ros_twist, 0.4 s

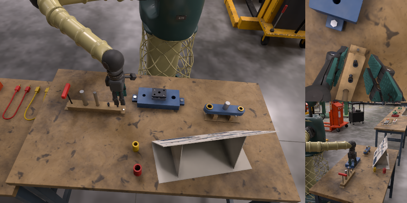R 659 -378 960, 1 5 -100, 98 -18 0, 44. Camera 1292 -349 1744, -60 12 -79, 13 99 6

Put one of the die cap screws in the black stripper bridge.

twist: {linear: {x: 0.006, y: -0.037, z: -0.030}, angular: {x: -0.08, y: 0.02, z: 0.00}}
gripper: {position: 0.044}
